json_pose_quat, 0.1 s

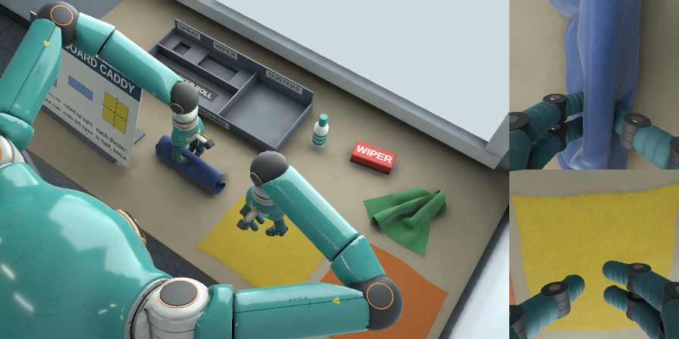R 380 -192 149, -1 0 -100, 0 100 0, 14, tips 0 -16 146, 12 15 147, -12 15 147. L 468 109 47, -1 0 -100, -100 5 1, 11, tips 0 18 144, 12 -10 146, -12 -11 146. Base. Camera -84 -482 1264, 43 30 -85, 61 -79 3
{"right": {"position": [0.380, -0.192, 0.149], "rotation": [0.004, 0.002, -1.000, 0.000], "gripper": 0.014, "thumb": [0.000, -0.016, 0.146], "index": [0.012, 0.015, 0.147], "middle": [-0.012, 0.015, 0.147]}, "left": {"position": [0.468, 0.109, 0.047], "rotation": [0.003, 0.689, -0.725, -0.003], "gripper": 0.011, "thumb": [0.000, 0.018, 0.144], "index": [0.012, -0.010, 0.146], "middle": [-0.012, -0.011, 0.146]}, "base": [0.000, 0.000, 0.000]}

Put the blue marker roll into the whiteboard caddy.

{"right": {"position": [0.380, -0.191, 0.149]}, "left": {"position": [0.468, 0.109, 0.050], "gripper": 0.000, "thumb": [0.000, 0.008, 0.140], "index": [0.012, -0.001, 0.143], "middle": [-0.012, -0.002, 0.143]}}
